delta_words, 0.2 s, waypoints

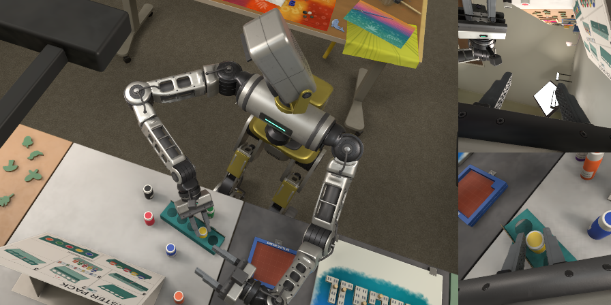R 10 1176 389, 32 69 -64, -89 0 -45, 28. L 26 1028 255, -83 1 56, -56 -18 -81, 70. Base. Camera 1240, 7 86 50, 100 -8 0

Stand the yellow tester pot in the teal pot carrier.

R right 0 cw 1 open 10 L right 0 tipaway 0 B501500500
